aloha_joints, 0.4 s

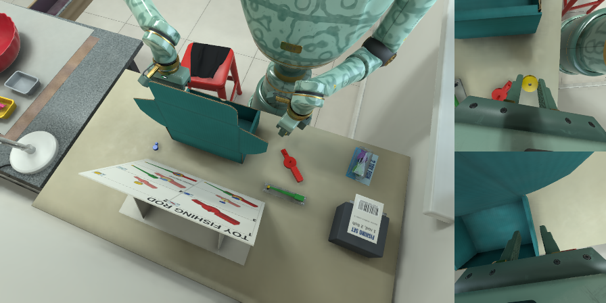R joints 22 62 -48 124 73 -93 81, 342 -297 918, 18 1 -98, 0 -100 -1, 40. L joints -2 2 -32 109 50 -125 -31, 276 57 836, -2 -13 -99, -96 29 -2, 30. Torso joints 438. Base. Camera 710 58 1581, -36 -18 -92, -37 93 -4
[-0.037, 0.027, -0.551, 1.894, 0.868, -2.183, -0.534, 0.27, 0.379, 1.088, -0.843, 2.165, 1.271, -1.624, 1.414, 0.36, 0.438, 0.000, 0.000, 0.000]

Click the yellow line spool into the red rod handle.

[0.175, 0.113, -0.520, 1.749, 1.110, -2.264, -0.882, 0.00, 0.378, 1.089, -0.843, 2.167, 1.270, -1.624, 1.415, 0.36, 0.438, 0.000, 0.000, 0.000]
